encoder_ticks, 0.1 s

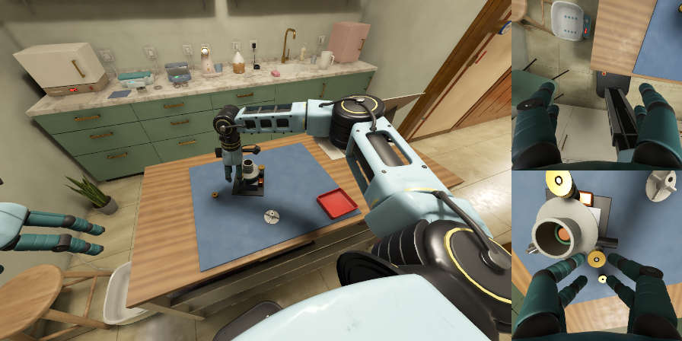R joints 96 36 -104 86 -84 79 72, 531 -171 116, 0 0 -100, -91 41 0, 29, tips 19 -23 131, 19 23 131, -19 22 131, -19 -22 131. L joints 129 63 -103 126 -63 98 -27, 352 213 296, 0 0 -100, 0 -100 0, 112, tips 19 66 131, 19 -66 131, -19 -66 131, -19 66 131. Torso joints 743. Base. Head -28 47. Camera 125 -37 584, 60 -33 -73, -47 -88 0
3142,2460,860,3021,1090,2950,2871,29,19,-23,131,19,23,131,-19,22,131,-19,-22,131,3518,2764,881,3478,1335,3164,1739,112,19,66,131,19,-66,131,-19,-66,131,-19,66,131,743,0,0,2048,1726,2577

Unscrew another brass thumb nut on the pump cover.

3142,2460,859,3020,1089,2950,2892,29,19,-23,131,19,22,131,-19,22,131,-19,-22,131,3518,2764,881,3479,1335,3164,1739,112,19,66,131,19,-66,131,-19,-66,131,-19,66,131,743,0,0,2048,1728,2578
